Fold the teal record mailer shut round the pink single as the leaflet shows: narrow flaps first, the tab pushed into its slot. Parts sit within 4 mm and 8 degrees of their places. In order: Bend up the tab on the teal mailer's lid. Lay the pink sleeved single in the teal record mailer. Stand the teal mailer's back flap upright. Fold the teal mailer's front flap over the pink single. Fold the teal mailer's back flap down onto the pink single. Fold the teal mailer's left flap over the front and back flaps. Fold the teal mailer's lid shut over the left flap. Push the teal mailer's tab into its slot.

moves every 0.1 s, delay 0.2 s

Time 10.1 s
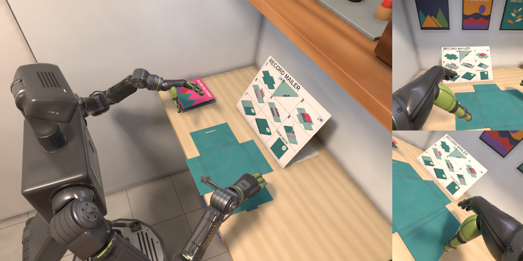C549 R544743389524594524567466566096t515488623i521606624m504606625r487607622l472604602e474732305 L492713476556573461420533449096t515512623i521394624m504394625r487393622l472396602e386733495

L522527489518507506500
L522527489517507506500
L522528488517506505500
L523528488517506505500
L522527488517507506500
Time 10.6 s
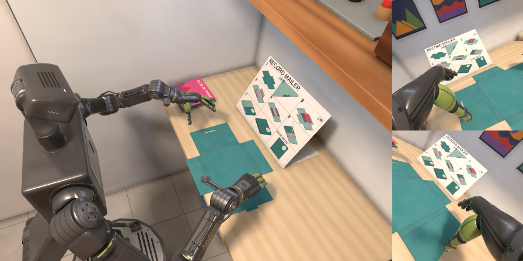C549 R544743389524594524567466566096t515488623i521606624m504606625r487607622l472604602e474732305 L504729471543588481411537473096t515512623i521394624m504394625r487393622l472396602e397732494

L520526490516507505500
L512516493510504503500
L504505497504501501500
hold
hold
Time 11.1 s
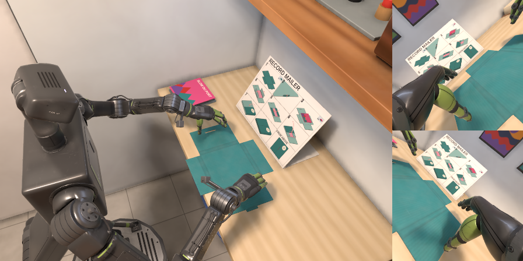C549 R544743389524594524567466566096t515488623i521606624m504606625r487607622l472604602e474732305 L515743466534594502406534493096t515512623i521394624m504394625r487393622l472396602e408733489

hold
hold
L499498500
L498498500
hold
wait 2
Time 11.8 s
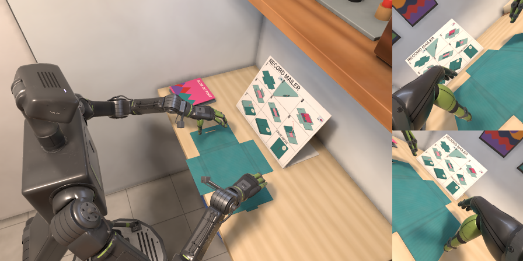C549 R544743389524594524567466566096t515488623i521606624m504606625r487607622l472604602e474732305 L515743466534594503406534493096t515512623i521394624m504394625r487393622l472396602e409733489

Lt505497501i500497499m500499500
Lt534476501i501487494m500492499r500497499
Lt557446489i503478488m500478495r499488496l498496497
Lt553420469i505468477m500465486r497476488l494493495
Lt516412454i504474479m500468484r496473484l491487489
Lt485433461i503485486m500480486r497481487l490484486
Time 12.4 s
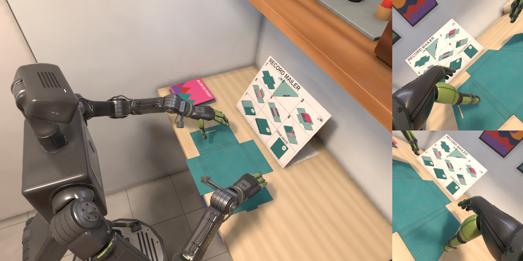C549 R544743389524594524567466566096t515488623i521606624m504606625r487607622l472604602e474732305 L515743466534594503406534493084t562478620i523379617m504378623r487385619l471395602e408733489

Lm500490491r498488490l494489489
Lt486488493i501500500m501497496
Lt494502505i501508508m500518512r500506505l499499499
Lt493511513i502517515m501575517r502549520l502522512
Lt486517516i502524517m501605481r506593499l510564507
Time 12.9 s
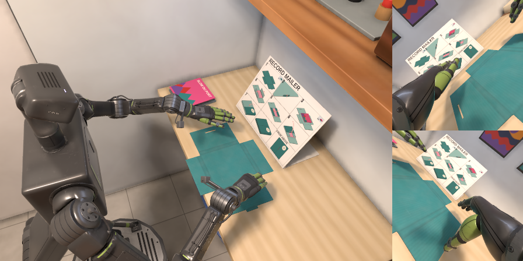C549 R544743389524594524567466566096t515488623i521606624m504606625r487607622l472604602e474732305 L515743466534594503406534493026t557399577i527360601m504354609r483360603l462382591e408733489

Lt478519513i501522513m501583445r507591452l516579475
Li500516508m501536443r504553441l512554454
Lt489506502l507518458
Lt497503500m500500492l503500481
Lt499502500r500499494l501500493
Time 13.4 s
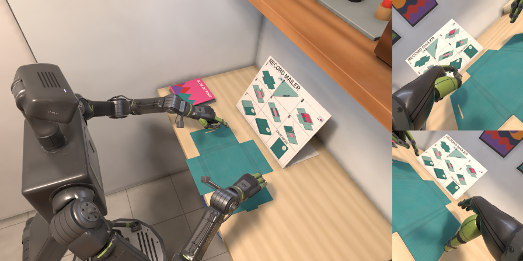C549 R544743389524594524567466566096t515488623i521606624m504606625r487607622l472604602e474732305 L515743466534594503406534493000t534419594i529388620m505460568r490464567l477463566e408733489

Rt505503501i500503499
Rt534524502i501513494m500508499r500503499
Rt557554489i503522488m500522495r499512496l498504497
Rt553580469i505532477m500535486r497525488l494507495
Rt516588454i504526479m500532484r496528484l491513489
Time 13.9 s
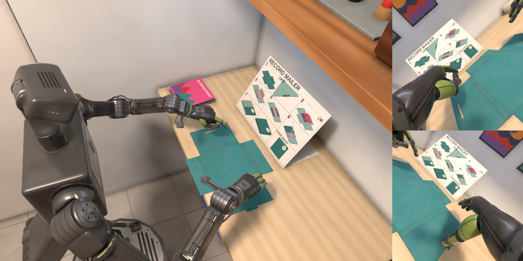C549 R544743389524594524567466566096t536500625i522613621m504611625r487608621l472605602e474732305 L515743466534594503406534493000t533422594i528390621m505460564r490463559l478463554e408733489

Rt485567461i503515486m501520486r497520486l490516486
Rm501510491r498510491l494511489
Rt486513493i501500500m500503497r499504496
Rt497497505i501492508m500482511r500492506l499501499
Rt493489513i502483515m500425517r502450520l502478512
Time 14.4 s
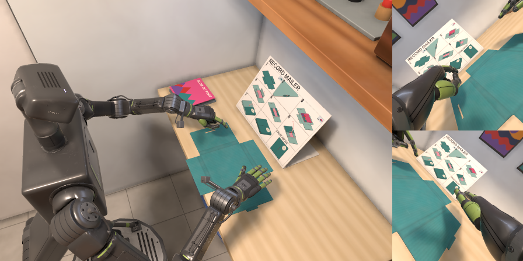C549 R544743389524594524567466566030t560601576i527642599m505649606r483640603l462619591e474732305 L515743466534594503406534493000t533422594i528390621m505460564r490463559l478463554e408733489

Rt486483516i502476518m501395480r506407498l510436507
Rt475482512i501478513m501417446r507410451l516421475
Rt482488506i500486507m501463446r504448441l512446454
Rt489493502i500492503m500495474l507482458
Rt498497500m500500493l503500481
